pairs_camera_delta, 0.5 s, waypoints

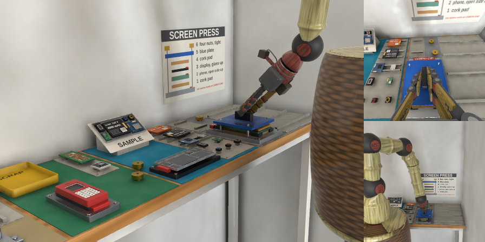R 198 -35 1273, -50 60 62, 66 -20 73, 15. Base. Camera 366, -2 -97 -25

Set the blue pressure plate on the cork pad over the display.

position x=+0 y=+2 z=+1 rotation rx=+0.0 ry=+0.0 rz=+0.0 grip=+23
